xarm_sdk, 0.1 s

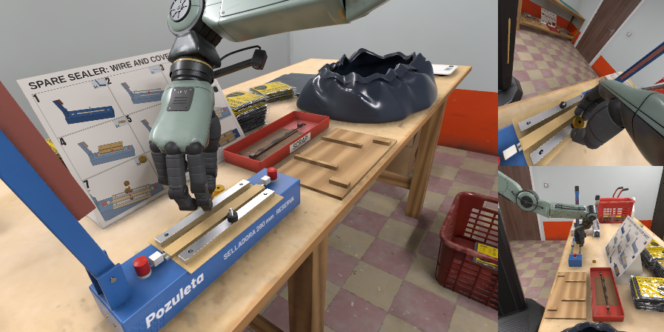R 115 602 100, 0 0 -100, -100 -5 0, 28, tips 19 33 149, 31 80 150, 8 80 150, -13 48 80. Base. Camera -239 406 352, 83 28 -48, 27 -96 -9
arm.set_servo_cartesian([114.8, 601.6, 99.9, 180.0, 0.2, -87.0])
arm.set_gripper_position(205)
arm.move_thumb(19.0, 32.7, 148.7)
arm.move_index(31.0, 79.5, 150.2)
arm.move_middle(8.2, 79.7, 150.1)
arm.move_ring(-13.2, 48.1, 79.5)
base.move(0.0, 0.0, 0.0)

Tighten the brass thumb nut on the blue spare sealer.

arm.set_servo_cartesian([115.7, 602.0, 99.5, 180.1, -0.3, -88.0])
arm.set_gripper_position(141)
arm.move_thumb(19.0, 37.7, 148.7)
arm.move_index(31.0, 73.5, 150.2)
arm.move_middle(8.2, 73.7, 150.1)
arm.move_ring(-13.2, 48.0, 79.5)
base.move(0.1, -0.1, 0.0)
